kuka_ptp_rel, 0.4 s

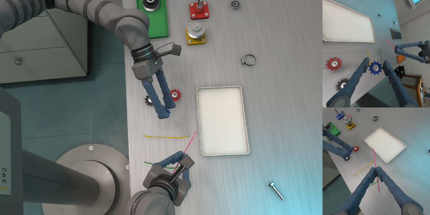R joints 101 43 -121 126 -140 40 44, 486 -49 121, 37 51 -78, 76 -64 -7, 0. L joints 28 51 -38 119 -116 68 3, 471 104 112, 21 -75 -63, -44 -65 62, 43. Camera 446 -183 959, 1 33 -94, 98 -17 -5

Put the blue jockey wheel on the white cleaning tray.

R: PTP_REL {A1 3.30, A2 -1.67, A3 -4.33, A4 -4.32, A5 13.27, A6 -11.15, A7 -12.61}
R: GRIP(0.1)
L: PTP_REL {A1 -6.33, A2 -1.39, A3 6.39, A4 -1.23, A5 5.70, A6 -4.47, A7 9.22}
L: GRIP(37.9)
